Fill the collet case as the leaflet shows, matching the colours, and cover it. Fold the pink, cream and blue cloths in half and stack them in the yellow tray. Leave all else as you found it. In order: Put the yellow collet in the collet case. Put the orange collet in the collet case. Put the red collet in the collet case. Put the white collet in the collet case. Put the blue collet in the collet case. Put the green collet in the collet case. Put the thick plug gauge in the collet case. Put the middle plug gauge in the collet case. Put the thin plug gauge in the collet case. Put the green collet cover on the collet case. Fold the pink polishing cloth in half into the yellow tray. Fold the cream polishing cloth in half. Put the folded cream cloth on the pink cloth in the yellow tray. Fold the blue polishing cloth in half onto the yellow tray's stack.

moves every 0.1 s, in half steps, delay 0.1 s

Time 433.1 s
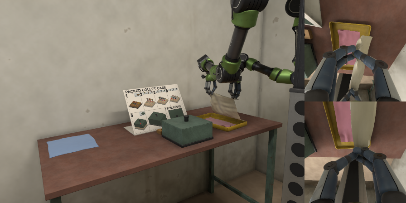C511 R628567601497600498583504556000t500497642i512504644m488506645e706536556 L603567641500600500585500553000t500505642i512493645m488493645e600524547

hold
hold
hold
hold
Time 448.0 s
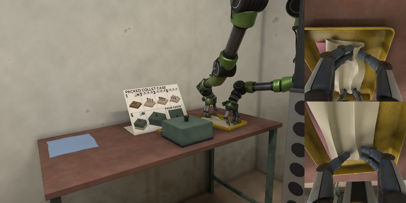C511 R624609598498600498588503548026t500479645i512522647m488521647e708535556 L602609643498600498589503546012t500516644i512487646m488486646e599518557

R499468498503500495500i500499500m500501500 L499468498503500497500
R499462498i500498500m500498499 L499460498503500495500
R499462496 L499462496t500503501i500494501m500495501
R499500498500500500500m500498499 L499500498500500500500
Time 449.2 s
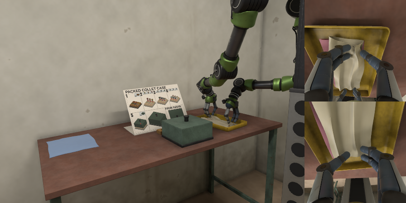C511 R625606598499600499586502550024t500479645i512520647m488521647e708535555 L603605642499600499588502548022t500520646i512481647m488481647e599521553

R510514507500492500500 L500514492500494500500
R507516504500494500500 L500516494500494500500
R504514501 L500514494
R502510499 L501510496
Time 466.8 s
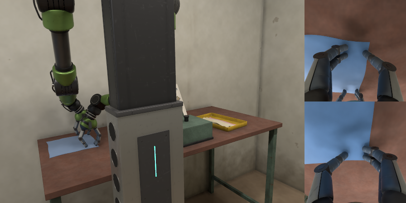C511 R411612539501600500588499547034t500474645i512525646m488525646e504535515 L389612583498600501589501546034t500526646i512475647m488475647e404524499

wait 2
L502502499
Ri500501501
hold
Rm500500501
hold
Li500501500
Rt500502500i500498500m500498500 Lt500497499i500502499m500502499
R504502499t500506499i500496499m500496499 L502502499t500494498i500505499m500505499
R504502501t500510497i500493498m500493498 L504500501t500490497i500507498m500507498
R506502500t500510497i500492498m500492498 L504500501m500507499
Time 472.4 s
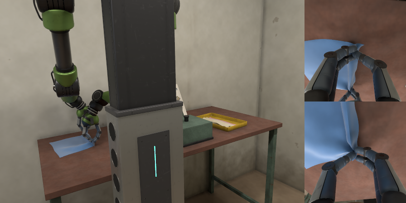C511 R414606541502600501588498547000t500493643i512508645m488507644e507535514 L392605585498600501589501547000t500502641i512496644m488497644e405525498

Ri500489495m500490496
hold
hold
R499494498 L502494499
R501490498 L502490499
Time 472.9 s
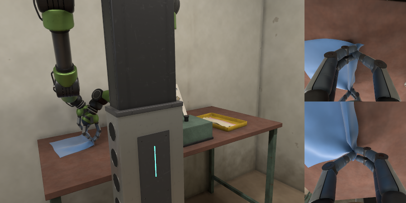C511 R414605541502600501588497547000t500493643i512508645m488507644e507535514 L392604584498600501589501546000t500502641i512496644m488497644e405525497

R501484498 L502484499
R501480498 L501480498
R502476499 L501476498
R502472499 L499472498
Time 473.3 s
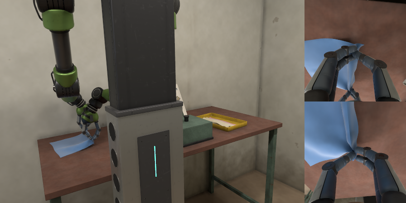C511 R414603541502600501588498547000t500493643i512508645m488507644e507536514 L392602584498600501589501546000t500502641i512496644m488497644e406526497

R502468499 L500466500
R501464498 L500462500
R501458498 L502458499
R501454498 L502454499
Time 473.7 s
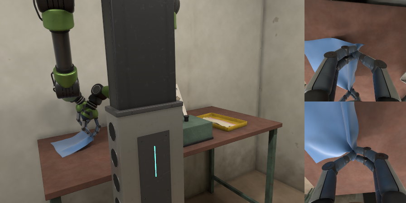C511 R414598541502600501588498547000t500493643i512508645m488507644e508536514 L392597585498600501589501546000t500502641i512496644m488497644e406526496

R501450498 L501450498
R502446499 L501446498
R502440499 L501442498
R502436499 L501438498
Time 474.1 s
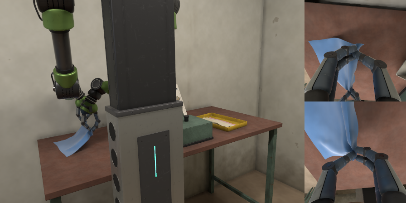C511 R414590541502600501588498547000t500493643i512508645m488507644e508536514 L392589585498600501589501546000t500502641i512496644m488497644e406527495

R501434498 L502434499
R504434499 L502434499
R506434498 L506432500
R509432502 L508434500
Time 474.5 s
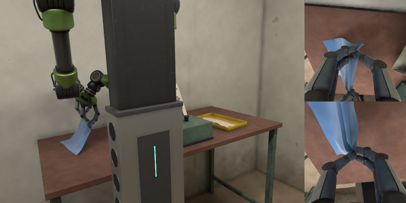C511 R414579541502600501588498547000t500493643i512508645m488507644e507536514 L392579585498600501588501547000t500502641i512496644m488497644e406527494

R513432502500498500500 L513434502500498500500t500491495
R518432503 L517434501
R522434504499498502500 L522432504
R527434507499498504500 L524432503499500498500
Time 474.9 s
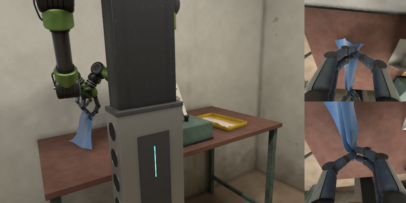C511 R416568541502600501588498547000t500493643i512508645m488507644e507535514 L394568585498600501588501547000t500502641i512496644m488497644e407527495

R531434507496498507500 L528434504501500496500
R533432507495496510500 L529434506502498493500
R533432507493496512500 L531434506502498493500
R535434506492496515500 L531432506504498493500
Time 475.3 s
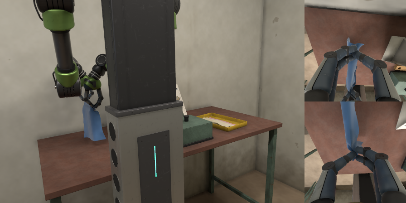C511 R421558543497600499587503549000t500493643i512508645m488507644e508536514 L398558586501600502588499548000t500502641i512496644m488497644e407526497

R536434508490496515500 L533434505503498491500
R536434508489496518500 L533434505505498490500
R536434508489496518500 L531434506505498490500
R536434508489498518500 L528434504505498490500
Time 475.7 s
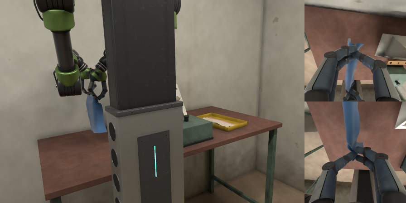C511 R426547544488599493586514550000t500493643i512508645m488507644e510536514 L403547587505600504587493549000t500502641i512496644m488497644e407525499

R533434507489498518500i500489495 L528432504505500490500
R531436507491498517500 L526434505503500491500
R527436507491498517500 L524436503503500491500
R523438506492498515500 L520438503504498493500
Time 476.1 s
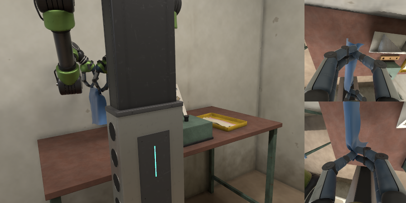C511 R431536546478597487583526550000t500493643i512508645m488507644e512536514 L407537588510599507586488549000t500502641i512496644m488497644e407523502

R518444503493498510500 L515442502502498493500
R513450500494498508500 L511448501
R510456499 L508454500501500496500
R506462500 L506462498
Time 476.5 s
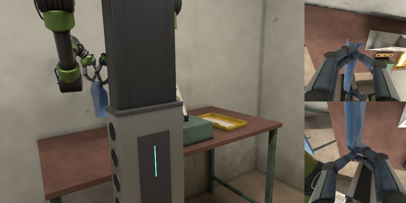C511 R434527546472594483581533549000t500493643i512508645m488507644e510536516 L410527589514599508585484549000t500502641i512496644m488497644e407522505

R506468498499500502500 L503470497
R501474498 L501476498
R501482498 L501482498
hold
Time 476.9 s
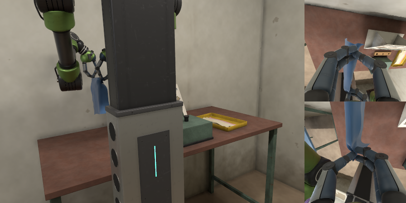C511 R434522547470594482580535549000t500493643i512508645m488507644e508535519 L410523589515599508585483549000t500502641i512496644m488497644e406520507

hold
hold
hold
hold
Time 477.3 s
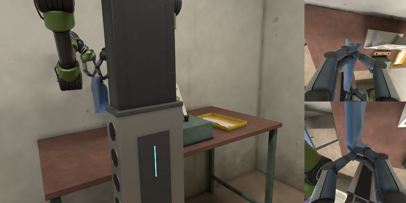C511 R434522547470594482580535549000t500493643i512508645m488507644e508535519 L410522589515599508585483549000t500502641i512496644m488497644e406520508

hold
hold
hold
hold
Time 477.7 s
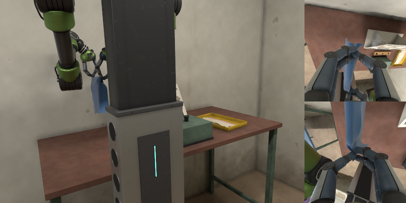C511 R434522547470594482580535549000t500493643i512508645m488507644e508535519 L410522589515599508585483549000t500502641i512496644m488497644e406520508

hold
hold
B499500500
B492498501
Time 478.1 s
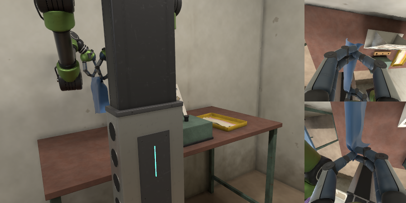C511 R434522547470594482580535549000t500493643i512508645m488507644e508535519 L410522589515599508585483549000t500502641i512496644m488497644e406520508

B479494501
B464490502
B453487503
B446485504
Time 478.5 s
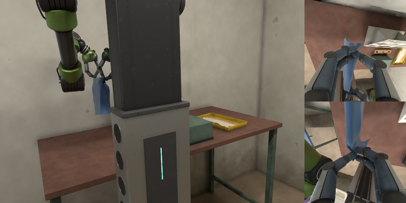C511 R440522540471594482580534549000t500493643i512508645m488507644e514535513 L416523582515598508585483550000t500502641i512496644m488497644e412520501

B444485504
B447486504
B455488503
R490504509 B467491502
